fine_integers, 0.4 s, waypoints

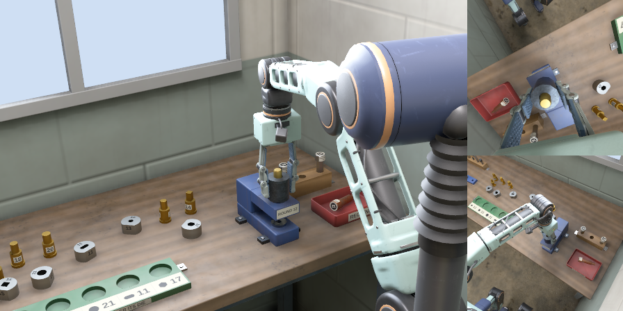R 582 -189 142, 0 0 -100, 33 94 0, 53. Base. Camera -434 692 862, 73 -54 -43, -61 -79 -4
58190,-18890,14173,5273,30948,-32,5288,0,0,0

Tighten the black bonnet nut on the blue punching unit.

58100,-18846,14173,18382,25361,-171,4185,-11,5,1
